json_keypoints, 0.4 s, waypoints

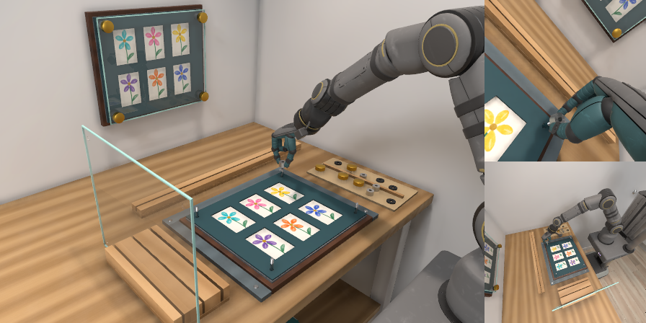R 575 -103 64, 0 0 -100, 100 0 0, 5, tips 13 26 104, 13 50 105, 6 38 53. Base. Camera 7 580 511, 64 -62 -45, -68 -73 2
{"arm": {"points": [574.7, -102.6, 184.3, 562.6, -102.8, 64.2, 588.0, -102.8, 64.4], "thumb": [12.5, 25.6, 104.3], "index": [13.2, 49.6, 105.1], "middle": [5.7, 37.6, 52.7]}, "base": [0.0, 0.0, 0.000]}

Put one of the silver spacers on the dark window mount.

{"arm": {"points": [574.9, -103.2, 159.1, 565.5, -103.4, 39.0, 585.5, -103.3, 39.1], "thumb": [13.9, 39.0, 100.1], "index": [15.0, 37.1, 100.7], "middle": [5.7, 37.6, 52.6]}}
